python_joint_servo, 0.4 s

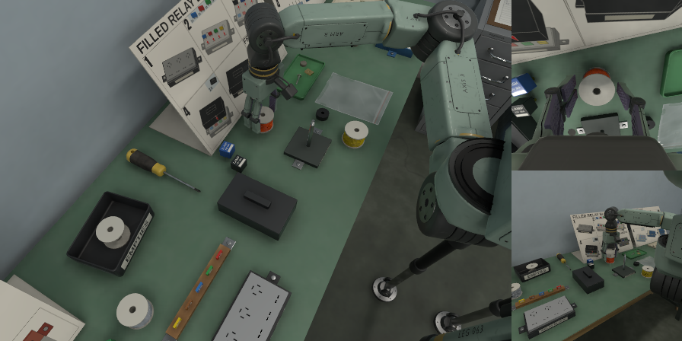R joints 73 101 -81 110 -77 94 -130, 663 -133 39, 0 0 -100, -21 -98 0, 68. Torso joints 510. Base. Camera 403 374 694, 26 -46 -85, -88 -48 -1
arm.servo_j([1.278, 1.755, -1.420, 1.925, -1.345, 1.647, -2.264])
arm.gripper.move(0.068)
torso.move(0.510)
base.move(0.000, 0.000, 0.000)

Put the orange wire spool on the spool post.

arm.gripper.move(0.045)
